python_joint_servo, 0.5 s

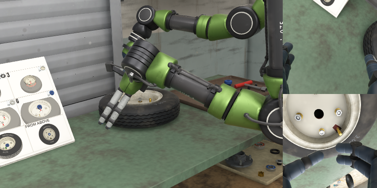R joints -18 47 51 26 -74 157, 681 53 140, -28 9 -96, -70 -70 13, 19, tips 0 -19 129, 12 17 130, -12 18 131. L joints 24 -13 127 50 -78 88, 500 298 151, 58 10 -81, 43 -88 20, 126, tips 0 75 146, 12 -74 146, -12 -74 146. Torso joints 706. Base. Camera -339 933 505, 72 -63 -29, -66 -75 -4
right.servo_j([-0.319, 0.815, 0.887, 0.455, -1.285, 2.744])
right.gripper.move(0.019)
right.move_thumb(0.000, -0.019, 0.129)
right.move_index(0.012, 0.017, 0.130)
right.move_middle(-0.012, 0.018, 0.131)
left.servo_j([0.425, -0.221, 2.212, 0.865, -1.354, 1.535])
left.gripper.move(0.126)
left.move_thumb(0.000, 0.075, 0.146)
left.move_index(0.012, -0.074, 0.146)
left.move_middle(-0.012, -0.074, 0.146)
torso.move(0.706)
base.move(0.000, 0.000, 0.000)

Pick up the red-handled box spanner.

right.servo_j([-0.063, 0.736, 0.974, 0.784, -1.789, 1.677])
right.gripper.move(0.107)
right.move_thumb(0.000, -0.067, 0.146)
right.move_index(0.012, 0.066, 0.147)
right.move_middle(-0.012, 0.066, 0.147)
left.move_thumb(0.000, 0.074, 0.146)
left.move_middle(-0.012, -0.073, 0.147)
